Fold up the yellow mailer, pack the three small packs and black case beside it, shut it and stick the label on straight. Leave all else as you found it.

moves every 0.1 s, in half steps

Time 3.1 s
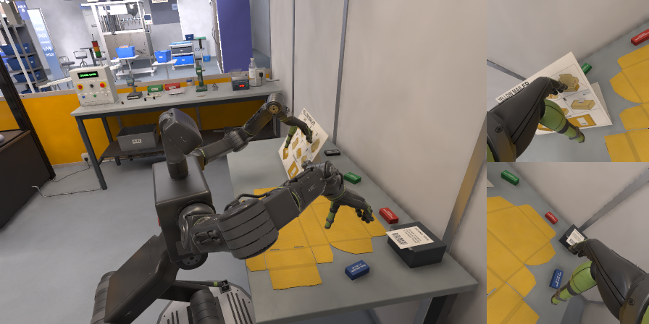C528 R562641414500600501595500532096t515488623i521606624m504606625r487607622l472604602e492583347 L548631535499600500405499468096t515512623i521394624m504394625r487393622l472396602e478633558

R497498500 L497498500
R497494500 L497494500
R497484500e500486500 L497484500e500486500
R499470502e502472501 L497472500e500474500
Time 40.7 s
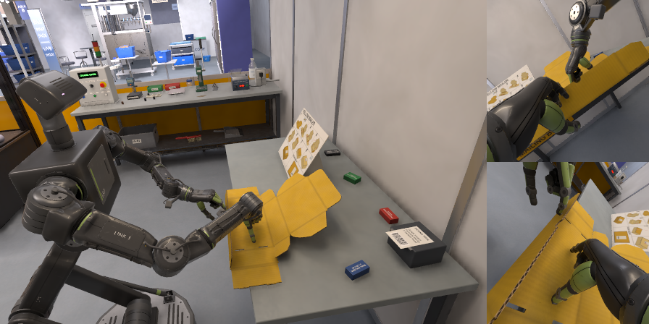C528 R490682458510599501488500599071t515489623i514606624m506543574r490540566l478539559e439634381 L459676476552584486416553509037t515491625i515420625m506457574r490460566l478461560e372648549

Rt503500500 L551514508498498537500i499487499
L543522507500496538500
Ri503494502 L532522505500498531500i500491500
L518520507500498518500
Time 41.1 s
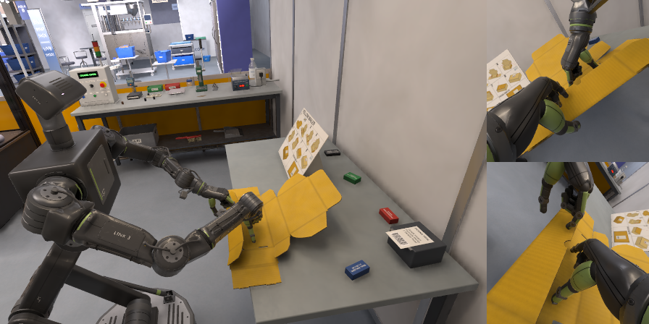C528 R490682458511599501488500599071t515489623i514606623m506543574r490540566l478539559e439634381 L467677476531594485406533508038t515491625i515419624m506457574r490460566l478461560e385642548

L503518505502498501500i500487501
Rt502500500 L491510505501498486500i500486501e475512505
Rt503500500 L482494503502500476500i500485500e461516510
Ri504494503 L476476501502500468500e457518509
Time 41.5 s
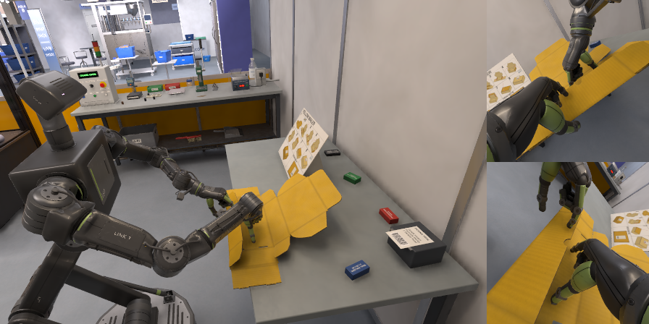C528 R490682458510599501488500599072t516488623i514606623m506543574r490540566l478539559e439634381 L465677476538591485408539508041t515491625i515413626m506457574r490460566l478461560e380644549

Rt503500500 L467458499502498468500i500494499e460512508
Ri504494503 L466436498501498473500i500501500
L473442499502498481500i500508501
L487472500i500510501
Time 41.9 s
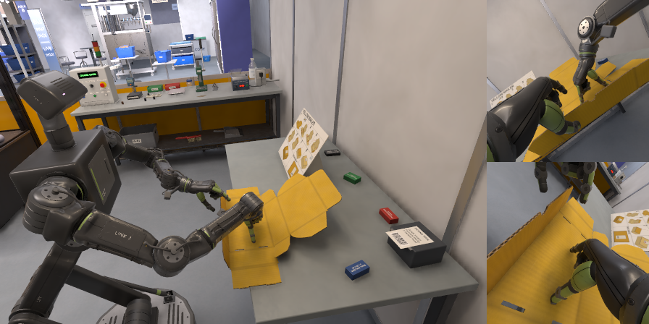C528 R490682458510599501488500599072t517488623i515606624m506543574r490540566l478539559e439634381 L460665476557581486419558508045t515491625i515406625m506457574r490460566l478461560e374645551

Rt502500499 Li500508500
Rt502499499
Rt502498499
Rt501497498
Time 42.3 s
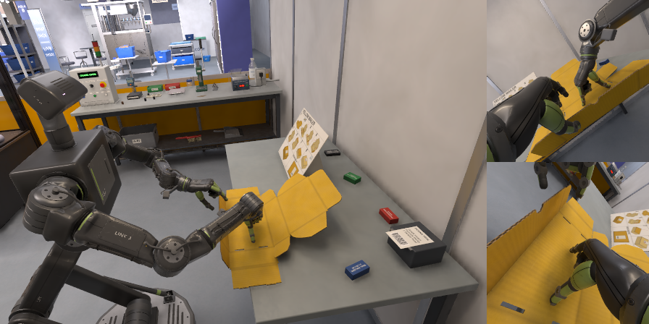C528 R490682458510599502488500599072t518487622i515605624m506543574r490540566l478539559e439634381 L459663476558580487420559508040t515491625i515416625m506457574r490460566l478461560e374645551

Rt502497499
Rt502498499 L498500499
Rt498501501
Rt497502502
Rt496502502i504496502
Rt496504501
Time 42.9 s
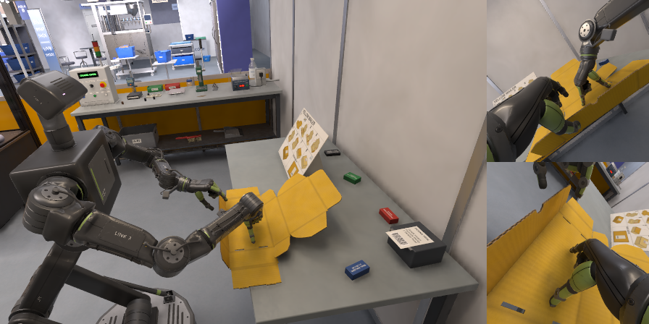C528 R490682458510599502488499599075t517484622i515605624m506543574r490540566l478539559e439634381 L459664476558580487420559508040t515491625i515416625m506457574r490460566l478461560e374646551

L499500502499502502500
Rt497505500 L492498516493504512500
R494524495 L486494533487508526500
Rt498501500 L481492539485510531500
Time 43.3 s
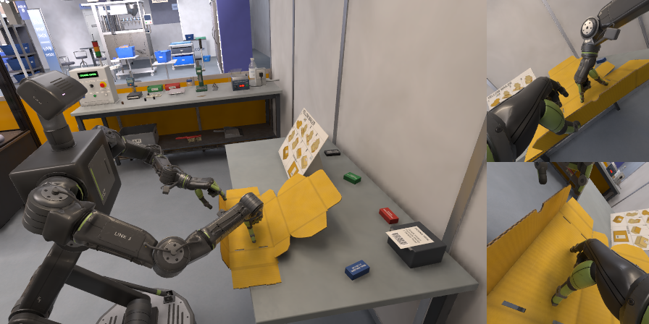C528 R490682458510599502488500599073t515487622i515606623m506543574r490540566l478539559e439634381 L457664478553583483417554508040t515491625i515415625m506457574r490460566l478461560e372640556

Rt498497499 L481492539484510533500
Rt498496498 L481494539485508534500
Rt499496499 L483494537485508534500
Rt500500501 L481494536484510533500
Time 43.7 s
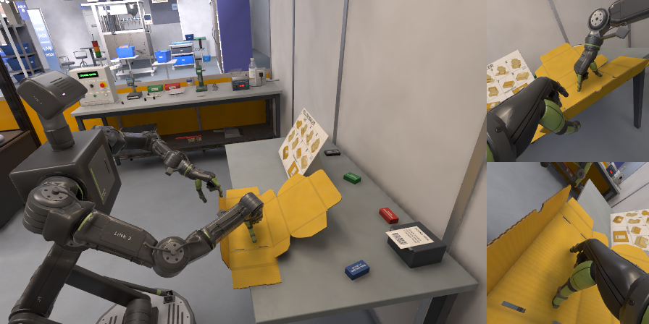C528 R490682458510599502488499599075t513484620i515606624m506543574r490540566l478539559e439635381 L452662486527591469405531509040t515491625i515415625m506457574r490460566l478461560e369626565

Rt502502502i503494502 L481496539484510533500
Rt502503502 L481496539484508533500
Rt502504502 L483496537484508533500
Rt502504502 L483496537484510533500
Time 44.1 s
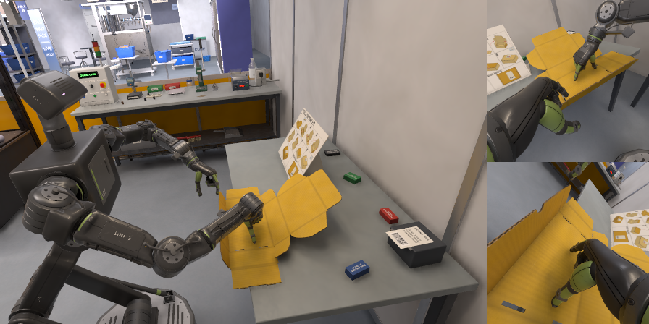C528 R490682458510599502488499599075t514485622i515606623m506543574r490540566l478539559e439635381 L447662494502590457401509513040t515491625i515415625m506457574r490460566l478461560e366615570

Rt502504502 L483496537485510534500
L481496536485508534500
Rt502505502 L482496535484508533500
Rt502505502i503493503 L481498536484510533500
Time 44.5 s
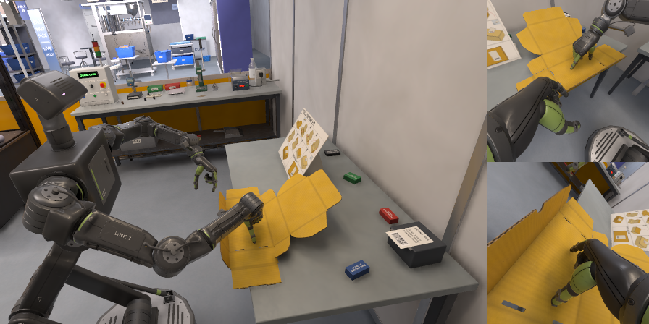C528 R490682458510599502488500599074t514486622i515607623m506543574r490540566l478539559e439634381 L442661502478582448403486519040t515491625i515415625m506457574r490460566l478461560e364611571

Rt503505502i503492503 L482504535485510531500
L490532525488508524500
L499560517492504516500e516520493
Rt502505502 L518560509495502509500
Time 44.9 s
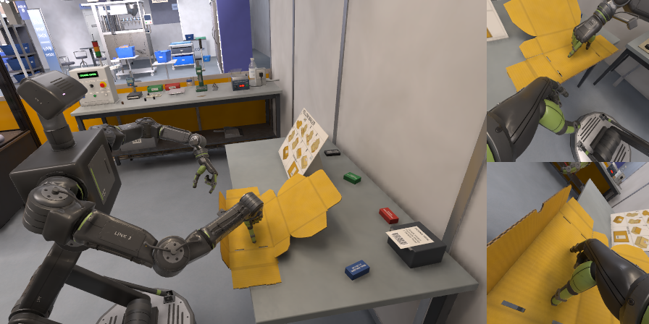C528 R490682458510599501488500599073t515487623i515606624m506543574r490540566l478539559e439634381 L439665508462572443408472526040t515491625i515415625m506457574r490460566l478461560e366614570

Rt502505501 L541540510
L556514510
Rt502505501 L568494509
Ri503492503 L572484497
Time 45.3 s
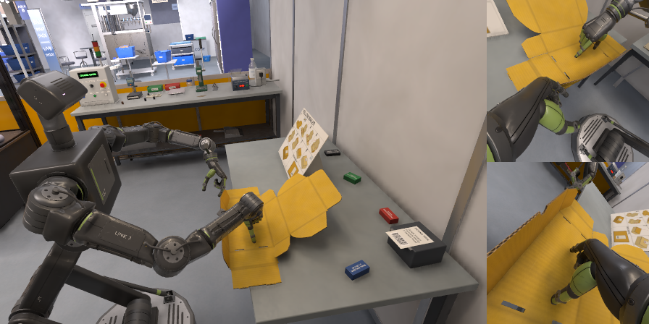C528 R490682458510599501488500599072t516488623i515606624m506543574r490540566l478539559e439634381 L450671510460570442408470527039t515491625i515416625m506457574r490460566l478461560e376618566

L569482481
L560482461
Rt501504502 L547482445
L527486435e538496479
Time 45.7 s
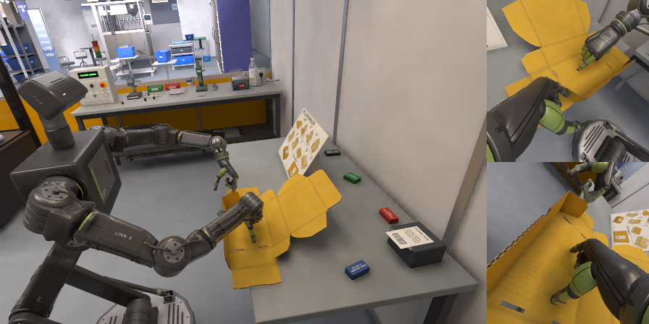C528 R490682458510599501488500599071t516488623i515605624m506543574r490540566l478539559e439634381 L463668503460571442409470527039t515491625i515416625m506457574r490460566l478461560e388620560

L510490428e527494486
L487498427
L470506432
L462512446i501499500
